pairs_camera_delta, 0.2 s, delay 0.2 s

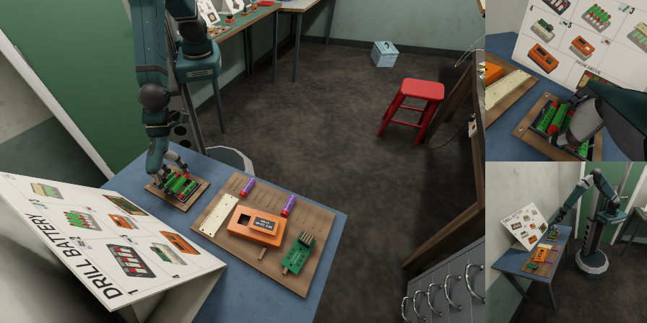R -191 56 633, 43 68 60, -51 73 -46, 40, tips 15 9 124, 15 83 125, 6 45 63. Base. Camera 522, -8 -69 -72

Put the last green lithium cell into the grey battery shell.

position x=-1 y=+6 z=+4 rotation rx=-3.2 ry=+0.3 rz=+0.5 grip=-15 thumb thumb_x=+1 thumb_y=+18 thumb_z=-2 index index_x=+1 index_y=-17 index_z=-2 middle middle_x=+0 middle_y=+0 middle_z=+0 | base forward=+0 left=+0 turn_left=+0.0
